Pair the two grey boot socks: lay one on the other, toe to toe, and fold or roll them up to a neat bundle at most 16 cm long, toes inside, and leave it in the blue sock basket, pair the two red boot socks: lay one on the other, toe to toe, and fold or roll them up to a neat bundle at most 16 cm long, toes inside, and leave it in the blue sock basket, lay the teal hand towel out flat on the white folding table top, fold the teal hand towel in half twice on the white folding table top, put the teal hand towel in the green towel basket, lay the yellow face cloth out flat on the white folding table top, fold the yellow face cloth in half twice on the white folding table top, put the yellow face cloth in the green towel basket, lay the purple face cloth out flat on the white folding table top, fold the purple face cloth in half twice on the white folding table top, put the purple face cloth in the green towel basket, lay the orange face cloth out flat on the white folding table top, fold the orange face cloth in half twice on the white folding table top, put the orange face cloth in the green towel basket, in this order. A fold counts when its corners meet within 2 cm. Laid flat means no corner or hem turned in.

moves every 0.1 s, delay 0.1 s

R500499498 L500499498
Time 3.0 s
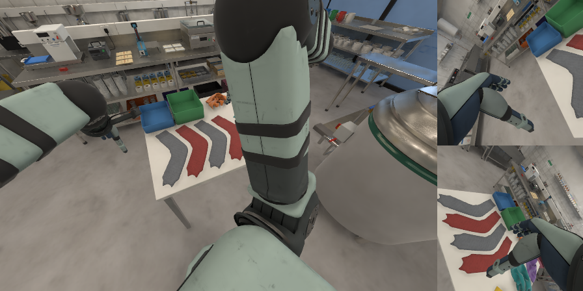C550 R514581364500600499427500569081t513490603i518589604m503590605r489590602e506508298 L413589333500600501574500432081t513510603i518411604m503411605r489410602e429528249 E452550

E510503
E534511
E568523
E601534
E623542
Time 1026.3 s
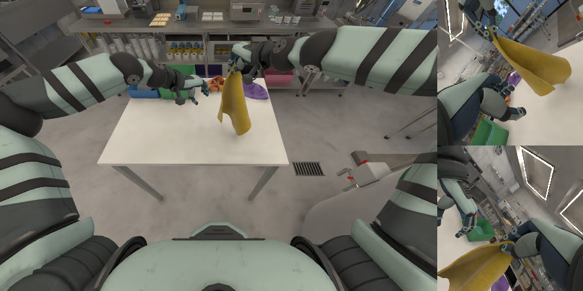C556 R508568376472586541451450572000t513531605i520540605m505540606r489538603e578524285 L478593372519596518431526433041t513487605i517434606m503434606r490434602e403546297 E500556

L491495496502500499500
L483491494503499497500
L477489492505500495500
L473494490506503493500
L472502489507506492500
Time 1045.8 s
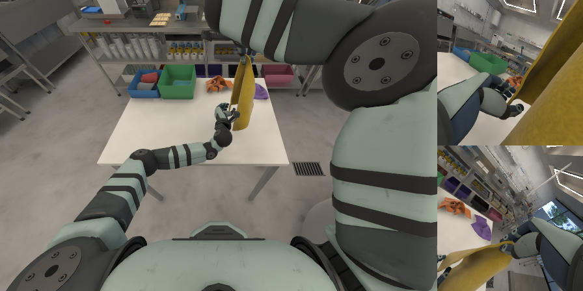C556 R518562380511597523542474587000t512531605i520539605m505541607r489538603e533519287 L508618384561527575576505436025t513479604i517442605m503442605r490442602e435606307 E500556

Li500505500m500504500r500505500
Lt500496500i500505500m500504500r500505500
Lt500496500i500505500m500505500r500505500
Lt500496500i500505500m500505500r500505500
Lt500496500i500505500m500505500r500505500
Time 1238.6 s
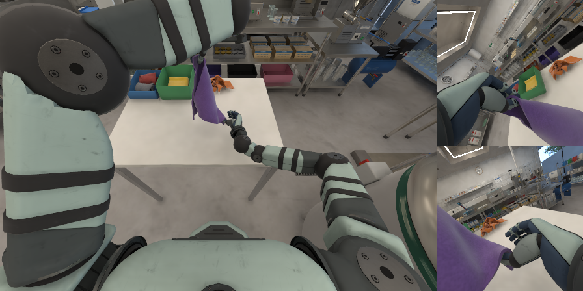C556 R506628381432529568571500571039t512513604i518564605m504565605r489564602e580602300 L479561379487595528539530413000t510467605i519460605m501458607r490461602e460520288 E500556

hold
hold
hold
hold
hold
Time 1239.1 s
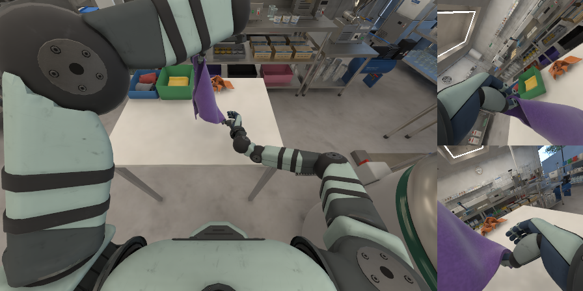C556 R505629381432529568571500571040t512513604i517566606m503566606r490566603e580602300 L479561379487595528539530413000t510467605i519460605m501458607r490461602e460520288 E500556

hold
hold
hold
hold
hold
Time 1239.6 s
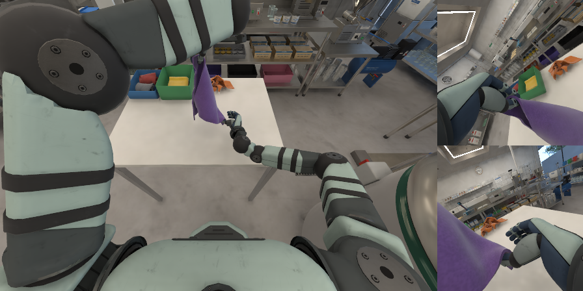C556 R505629381432529568571500571040t512513604i517566606m503566606r490566603e580602300 L479561379487595528539530413000t510467605i519460605m501458607r490461602e460520288 E500556

hold
hold
hold
hold
hold
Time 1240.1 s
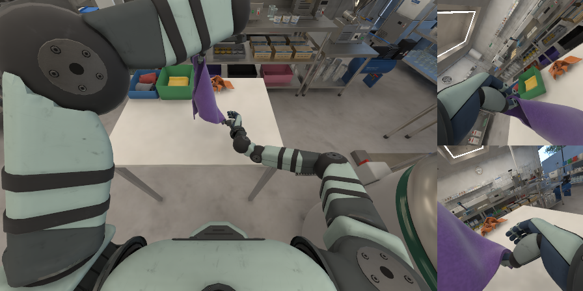C556 R505629381432529568571500571040t512513604i517566606m503566606r490566603e580602300 L479561379487595528539530413000t510467605i519460605m501458607r490461602e460520288 E500556

hold
R503500497
R507501494500499500500
R513501489500499501500
R516502484500499501500
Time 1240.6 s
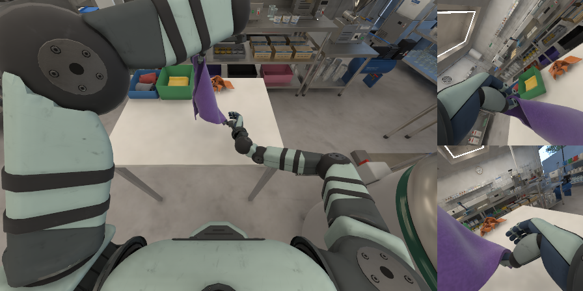C556 R508629379432529567570500571040t512513604i517565606m503566606r490566603e582602299 L479561379487595528539530413000t510467605i519460605m501458607r490461602e460520288 E500556

R516502480501499501500
R514501478501498501500e516502488
R508499477502497502500
R502498476503497503500
R493497475503497503500
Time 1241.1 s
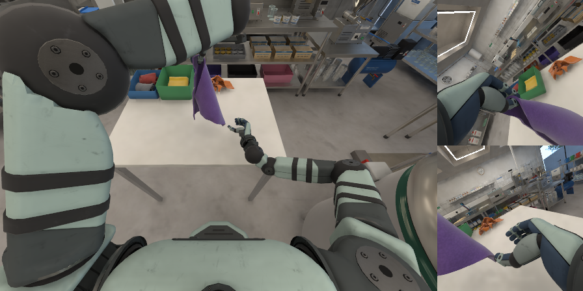C556 R514630369429526565568501574040t512513604i517565606m503566606r490566603e590602293 L479561379487595528539530413000t510467605i519460605m501458607r490461602e460520288 E500556

R486496474503496503500
R481494475503496503500
R479493478503497503500
R482494484502498502500
R488496490501499502500
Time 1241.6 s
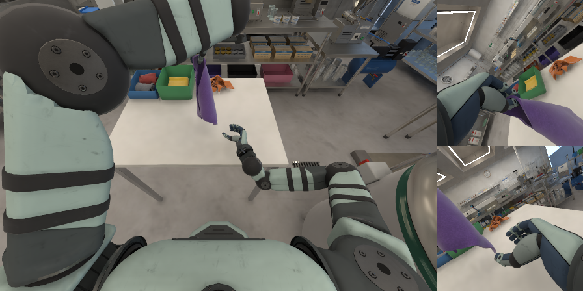C556 R506627357423519562563500578040t512513604i517565606m503566606r490566603e587606293 L479561379487595528539530413000t510467605i519460605m501458607r490461602e460521288 E500556

R494498494
R497499497
hold
hold
hold
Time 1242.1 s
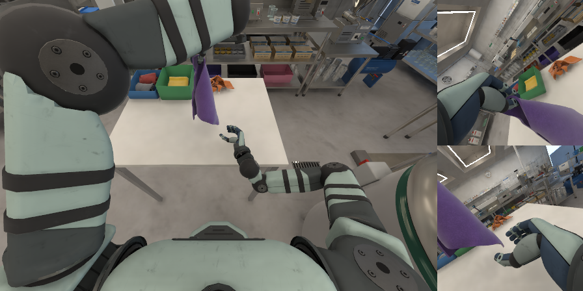C556 R504626355423518561562501578040t512513604i517565606m503566606r490566603e584608294 L479561379487595528539530413000t510467605i519460605m501458607r490461602e460521288 E500556

hold
hold
R498499499
hold
hold
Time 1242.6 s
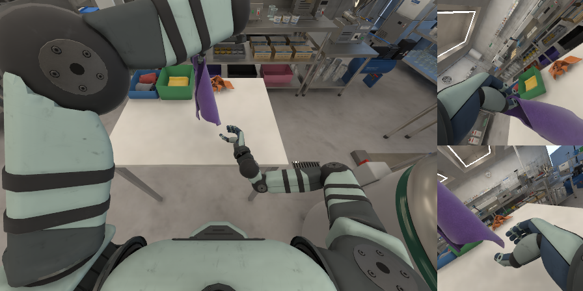C556 R504626355423518561562501578040t512513604i517565606m503566606r490566603e584608294 L479561379487595528539530413000t510467605i519460605m501458607r490461602e460521288 E500556

hold
hold
hold
hold
hold
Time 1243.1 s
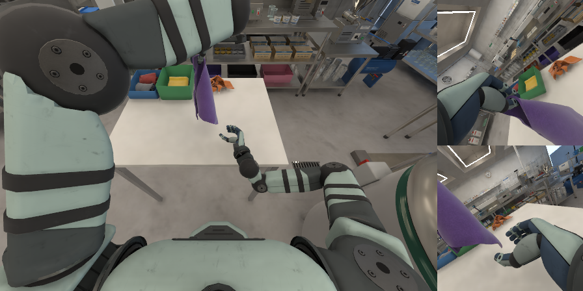C556 R504626355423518561562501578040t512513604i517565606m503566606r490566603e584608294 L479561379487595528539530413000t510467605i519460605m501458607r490461602e460521288 E500556

hold
hold
hold
hold
hold
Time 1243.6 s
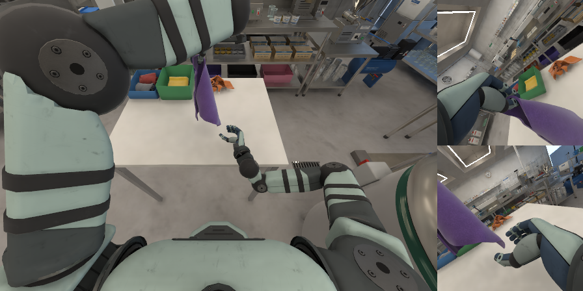C556 R504626355423518561562501578040t512513604i517565606m503566606r490566603e584608294 L479561379487595528539530413000t510467605i519460605m501458607r490461602e460521288 E500556

hold
hold
hold
hold
hold
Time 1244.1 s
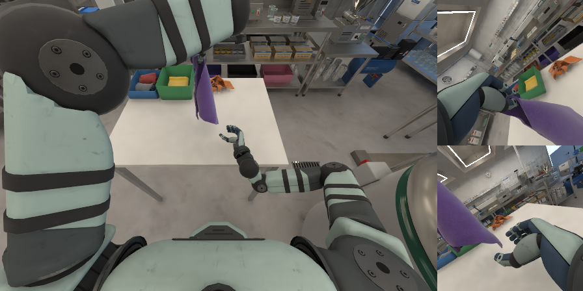C556 R504626355423518561562501578040t512513604i517565606m503566606r490566603e584608294 L479561379487595528539530413000t510467605i519460605m501458607r490461602e460521288 E500556

hold
hold
hold
hold
hold
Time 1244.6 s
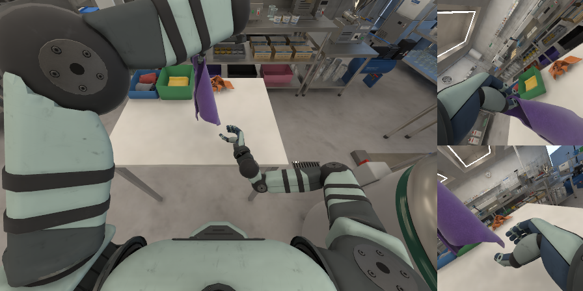C556 R504626355423518561562501578040t512513604i517565606m503566606r490566603e584608294 L479561379487595528539530413000t510467605i519460605m501458607r490461602e460521288 E500556

hold
hold
hold
hold
hold
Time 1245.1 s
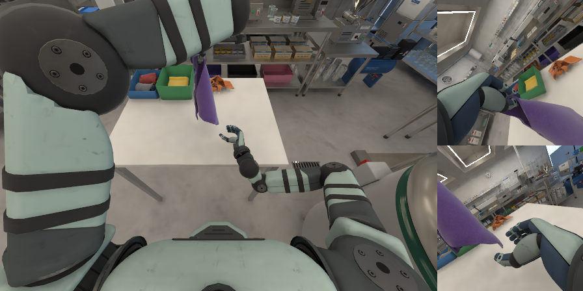C556 R504626355423518561562501578040t512513604i517565606m503566606r490566603e584608294 L479561379487595528539530413000t510467605i519460605m501458607r490461602e460521288 E500556

hold
hold
hold
hold
hold
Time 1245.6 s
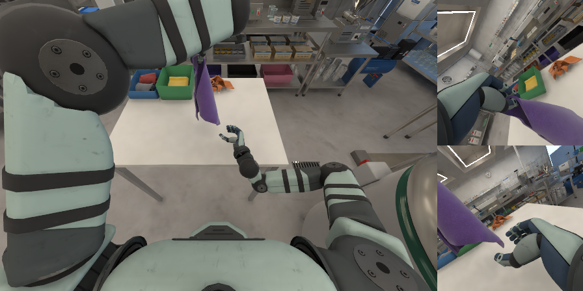C556 R504626355423518561562501578040t512513604i517565606m503566606r490566603e584608294 L479561379487595528539530413000t510467605i519460605m501458607r490461602e460521288 E500556

hold
hold
hold
hold
hold
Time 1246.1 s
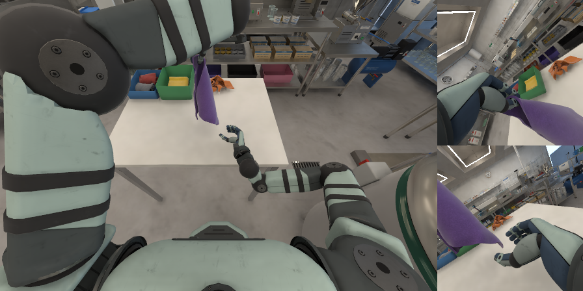C556 R504626355423518561562501578040t512513604i517565606m503566606r490566603e584608294 L479561379487595528539530413000t510467605i519460605m501458607r490461602e460521288 E500556

hold
hold
hold
hold
hold
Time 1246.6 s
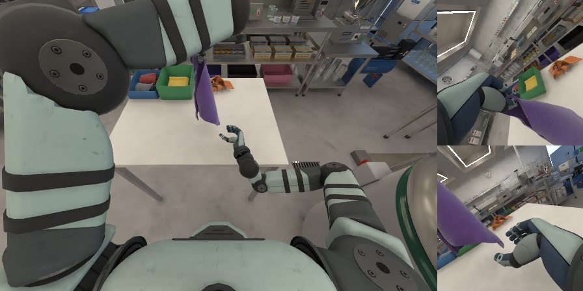C556 R504626355423518561562501578040t512513604i517565606m503566606r490566603e584608294 L479561379487595528539530413000t510467605i519460605m501458607r490461602e460521288 E500556

hold
hold
hold
hold
R498500498501500500500t500502500i500498500m500498500r500498500
R495501498502500501500i500499500m500499500r500496500
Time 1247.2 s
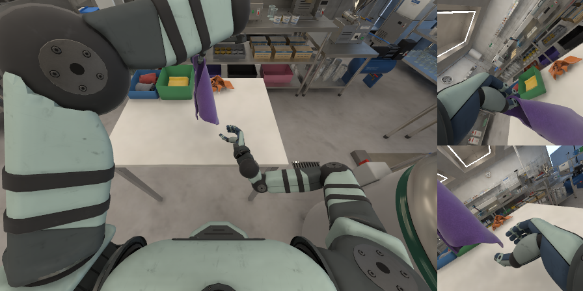C556 R504626355423518561562501578040t512513604i517565606m503566606r490566603e584608294 L479561379487595528539530413000t510467605i519460605m501458607r490461602e460521288 E500556

R490503498504500504500t501506499i500496499m500498499
R487505499505499505500t500501500i500498500m500498500r500498500
R484506499505499506500t500501500i500499500m500499500e483516499
R483504500506500508500t500505500i500497500m500498500e481521495
R482504501507500508500t500500501i500499500e479523493
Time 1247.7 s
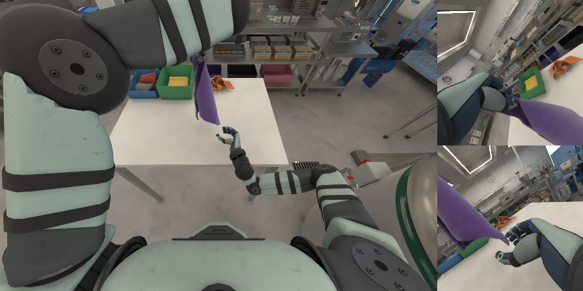C556 R499628355422508561562500579035t513516604i517563605m503563605r490562603e578613294 L479561379487595528539530413000t510467605i519460605m501458607r490461602e460521288 E500556

R483503502507500508500t500502500i500498500e480518495
R483502503506499508500t500499500i500501500e480513497
R484500504506499507500e480513496
R485498505505500505500t500499500e482513495
R486498505504500505500e482510497
